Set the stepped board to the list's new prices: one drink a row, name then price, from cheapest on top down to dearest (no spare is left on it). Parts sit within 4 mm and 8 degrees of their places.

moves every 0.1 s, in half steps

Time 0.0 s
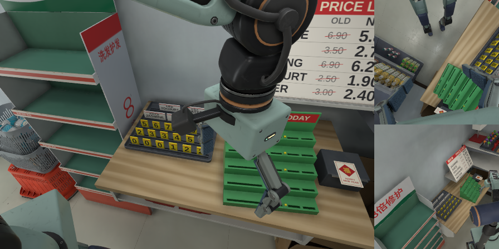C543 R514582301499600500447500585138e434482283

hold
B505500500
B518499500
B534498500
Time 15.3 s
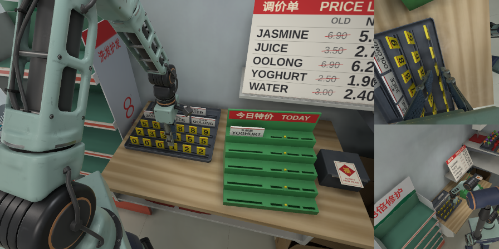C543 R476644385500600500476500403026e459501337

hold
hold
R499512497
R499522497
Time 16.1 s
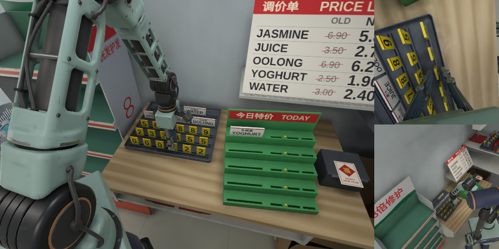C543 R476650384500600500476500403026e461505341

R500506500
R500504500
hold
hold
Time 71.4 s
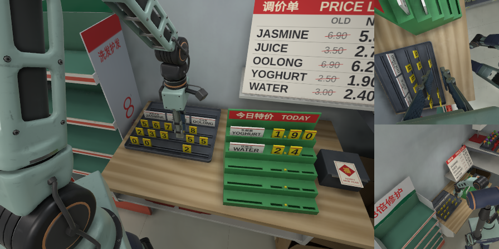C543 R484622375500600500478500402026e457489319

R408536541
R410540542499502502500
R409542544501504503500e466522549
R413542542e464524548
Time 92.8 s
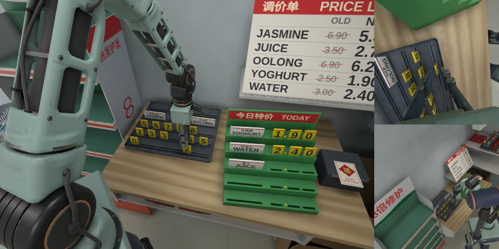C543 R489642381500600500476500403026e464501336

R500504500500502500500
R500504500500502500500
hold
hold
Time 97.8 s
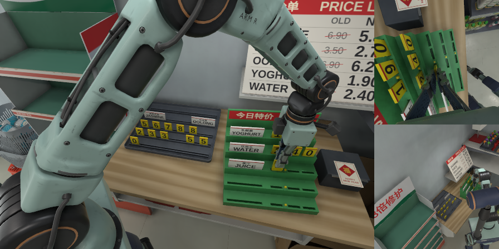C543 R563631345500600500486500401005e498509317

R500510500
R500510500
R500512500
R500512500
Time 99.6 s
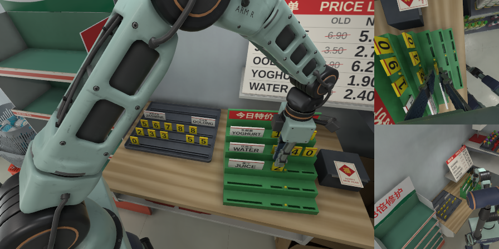C543 R561626346500600500486500401015e496507317

R445434516500502500500
R422446524
R409468529500502500500
R400484533500502500511
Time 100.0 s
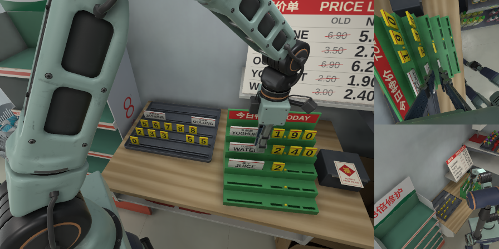C543 R544616351501600500484501401015e482496314

R400498535499504502500e445474506
R403504542e452482510
R405510549501502503500e459488513
R408512555501502503500e465494515
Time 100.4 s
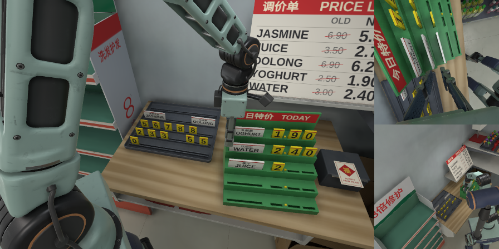C543 R522617360500600500482500402026e471492315

R412516561
R416518566500502500500
R418520570500504500500
R423520573501504503500
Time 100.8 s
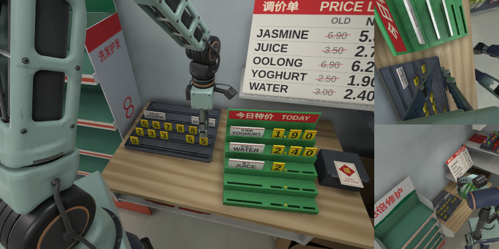C543 R504621375501600500480500402026e465492321

R426522575
R428524576502502501500
R429524577e475524551
R431524579502502501500
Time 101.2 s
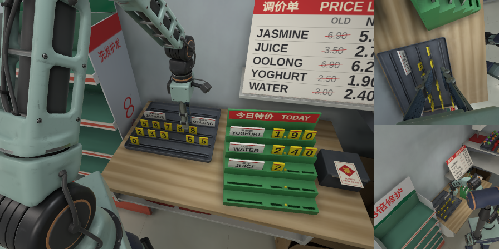C543 R489626392500600500479500402026e460497331

R430526580502504501500
R432530577
R435536572502502501500
R443542565
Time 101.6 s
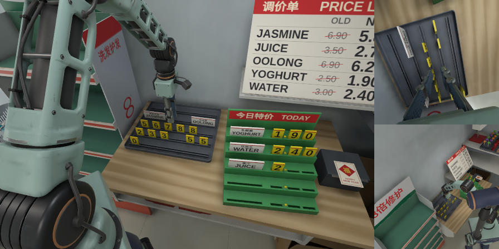C543 R474634408500600499477499403026e456505343

R456546550503502499500
R470544533
R486532517
R495518507
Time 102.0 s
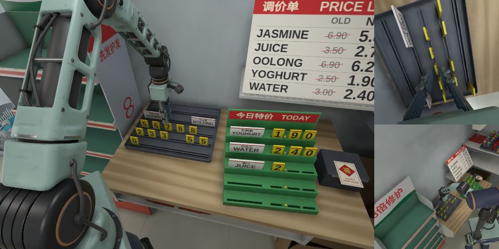C543 R469642415500600500476500403026e453512351

R499510502500500500500
R500506500
hold
R501502498
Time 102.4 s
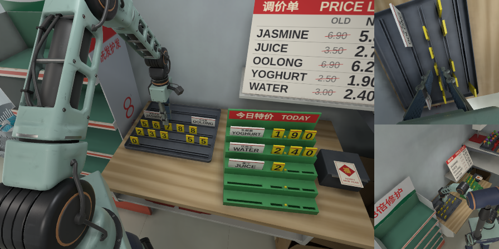C543 R469643415500600500476500403026e453513352

Re494500501
hold
hold
hold
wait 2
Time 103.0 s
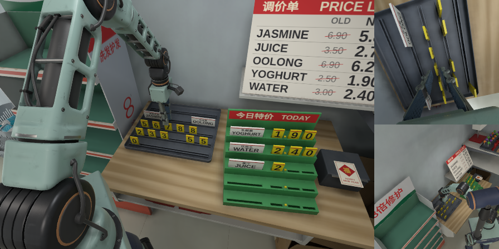C543 R469643415500600500476500403026e452513352

R502512501
R502524501
R500530500
R500526500
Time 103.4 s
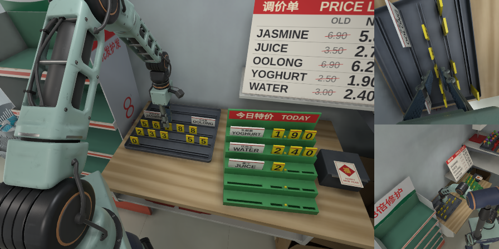C543 R469647415500600500476500403026e453516354

R500518500
R500514500500500500474
R500508500
R500504500
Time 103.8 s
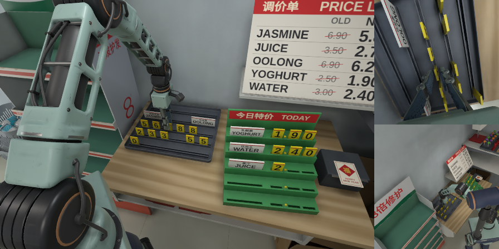C543 R469651415500600500476500403018e453518355

hold
hold
hold
R500488500
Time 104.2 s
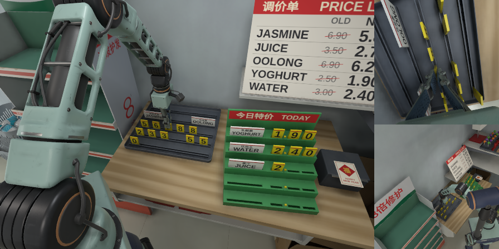C543 R469651415500600500476500403005e453518355

R501472498
R506448492
R513430482
R527424465500498500500
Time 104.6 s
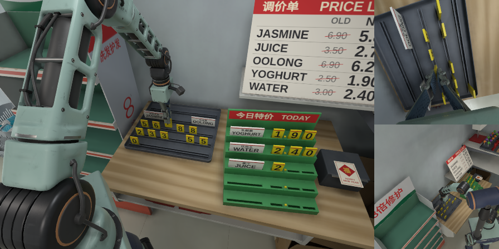C543 R470640413500600500476500403005e454511349

R542432446e509446445
R555444431499498502500e514450441
R561458423
R563468420497498501500
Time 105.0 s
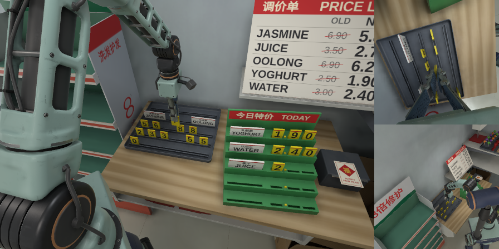C543 R481628399500600501477501403005e457500336

R563472420
R563474420498498499500
R563474420498498499500
R567476420498496499500
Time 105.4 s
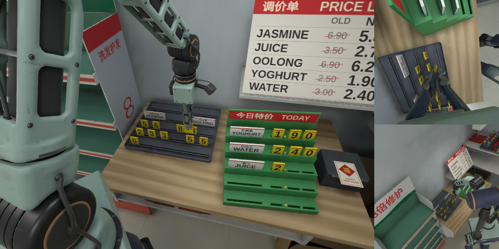C543 R495621381500600501479501402005e461493324

R571478423
R574480425
R576482426498498499500e513492470
R578484433
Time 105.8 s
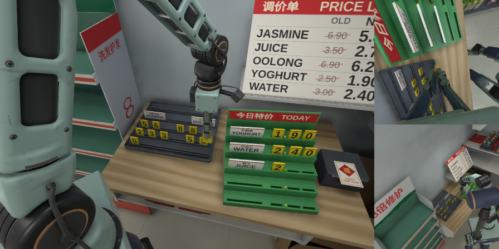C543 R511617364500600501481501402005e465490315

R583488436498498499500
R589492438498498499500
R590496443498498499500
R593498450498498499500
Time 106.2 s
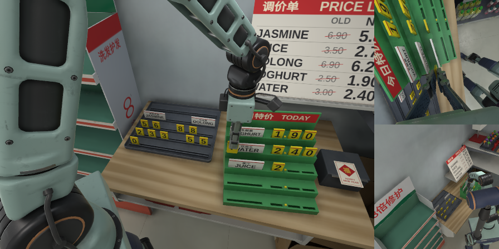C543 R530615351500600500482500402005e472491312

R595502454498498499500
R600506457501498498500
R601508463501498498500
R600512467e559538509
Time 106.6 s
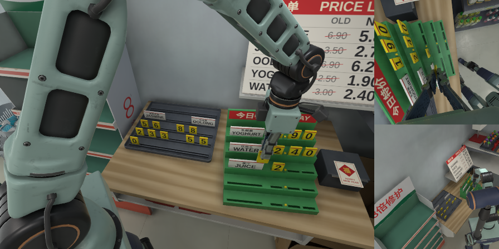C543 R551616341499600500484500401005e485497311

R598518475499498497500
R594528487499496497500
R585538500
R559544517
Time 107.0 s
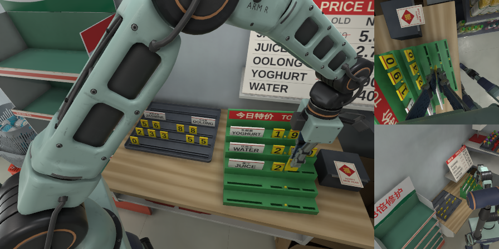C543 R572622338499600500486500401005e499509314

R533542526501500498500
R516528523
R507514517
R502506508
